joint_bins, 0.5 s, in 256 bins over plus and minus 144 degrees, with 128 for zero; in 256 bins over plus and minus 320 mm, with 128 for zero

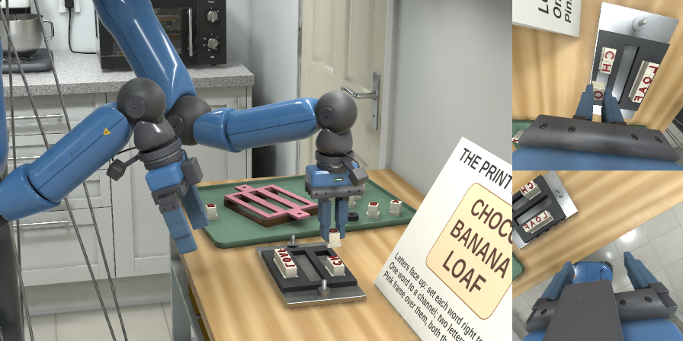R joints -10 -8 138 0 -110 0, 404 -159 149, 34 6 -94, 17 -99 0, 94. L joints -14 27 80 0 -107 133, 579 92 76, 0 1 -100, -87 -49 0, 19. Torso joints 742. Base. Camera 866 -1338 661, -28 91 -31, 96 29 0

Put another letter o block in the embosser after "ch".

128 128 128 128 128 128 255 127 128 127 128 129 130 0 128 128 128 128
